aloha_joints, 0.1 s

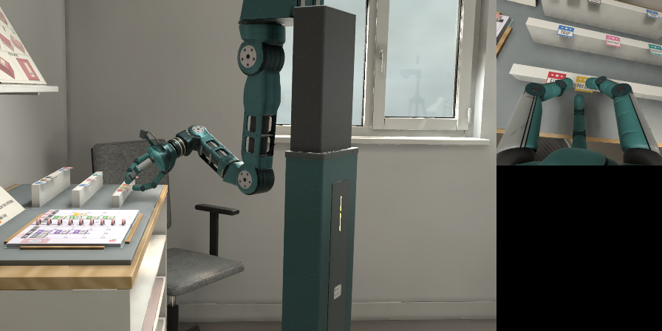R joints 10 -4 124 72 -95 70, 452 123 930, 63 45 -63, 38 -89 -26, 25, tips 0 -21 153, 18 11 153, -18 11 153. Torso joints 665. Base. Camera -799 1478 1205, 52 -84 -12, -85 -53 2
[0.172, -0.064, 2.160, 1.250, -1.662, 1.220, 0.17, 0.000, -0.021, 0.153, 0.018, 0.011, 0.153, -0.018, 0.011, 0.153, 0.665, 0.000, 0.000, 0.000]

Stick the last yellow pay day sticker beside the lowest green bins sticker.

[0.164, -0.074, 2.127, 1.248, -1.637, 1.177, 0.17, 0.000, -0.020, 0.153, 0.018, 0.010, 0.153, -0.018, 0.011, 0.153, 0.665, 0.000, 0.000, 0.000]
